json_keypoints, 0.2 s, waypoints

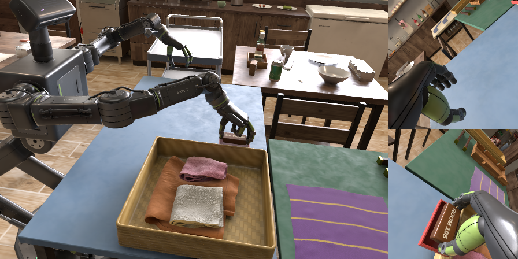R 692 -52 97, 0 0 -100, 100 -7 0, 75, tips 15 3 125, 24 93 125, 6 94 126, -10 42 56, -22 42 51. L 433 396 179, 20 -2 -98, -97 13 -20, 51, tips 15 -14 124, 21 -79 125, 4 -80 125, -13 -81 121, -28 -83 109. Base. Camera 629 -959 667, -7 85 -52, 99 11 5
{"right": {"points": [691.9, -51.4, 216.7, 645.0, -48.1, 96.5, 739.9, -55.0, 96.9], "thumb": [15.0, 3.4, 125.0], "index": [23.8, 93.5, 125.5], "middle": [6.4, 93.8, 125.6], "ring": [-10.4, 42.5, 55.8], "little": [-22.0, 42.0, 50.9]}, "left": {"points": [408.7, 398.8, 297.1, 398.1, 401.2, 172.4, 466.9, 391.7, 186.5], "thumb": [14.6, -13.9, 124.3], "index": [21.4, -79.5, 125.0], "middle": [3.7, -79.8, 125.3], "ring": [-12.6, -80.8, 121.4], "little": [-27.8, -83.0, 109.4]}, "base": [0.0, 0.0, 0.000]}

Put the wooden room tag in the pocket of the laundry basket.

{"right": {"points": [692.3, -51.4, 213.5, 652.8, -48.5, 93.3, 733.0, -54.3, 93.7], "thumb": [15.9, 18.3, 124.9], "index": [22.8, 85.3, 126.9], "middle": [6.3, 86.0, 125.4], "ring": [-10.7, 42.7, 55.5], "little": [-21.2, 41.2, 51.6]}, "left": {"points": [408.7, 398.9, 297.0, 398.1, 401.3, 172.3, 467.0, 391.8, 186.5], "thumb": [14.8, -14.3, 124.3], "index": [21.3, -78.9, 125.0], "middle": [3.8, -79.1, 125.3], "ring": [-12.5, -81.0, 121.4], "little": [-27.7, -82.2, 109.4]}, "base": [0.2, -0.2, 0.000]}
